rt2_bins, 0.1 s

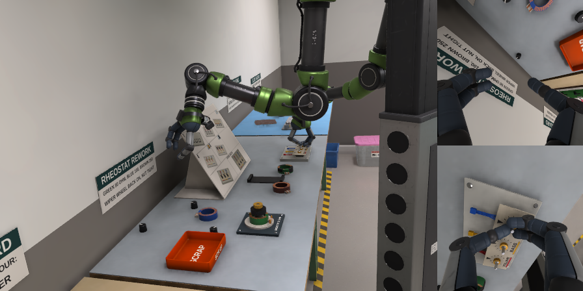R 527 -211 28, 0 0 -100, -53 -85 0, 0, tips 0 -7 128, 12 4 128, -12 10 131. L 345 557 230, 31 39 -87, -94 24 -23, 56, tips 0 37 134, 12 -36 136, -12 -36 136. Base. Camera -673 1132 572, 78 -56 -28, -61 -79 -9

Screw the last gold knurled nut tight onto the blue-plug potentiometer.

0 128 128 128 128 128 126 255 128 128 128 128 128 128 128 128 128 128 128 128 128 128 128 144 128 128 128 128 128 128 128 128 128 128 128 128
